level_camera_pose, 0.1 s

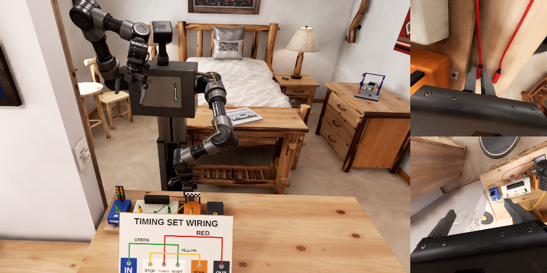R -331 416 1055, -29 96 -3, 94 28 -20, 110. L -53 961 967, 16 98 -10, 1 10 99, 12. Base. Camera 1796, 1 51 86, 100 -2 0
R417604514471596497594528480110 L487740492516598490501510599012 B500500500

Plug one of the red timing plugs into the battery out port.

L487738492516598490501510599000
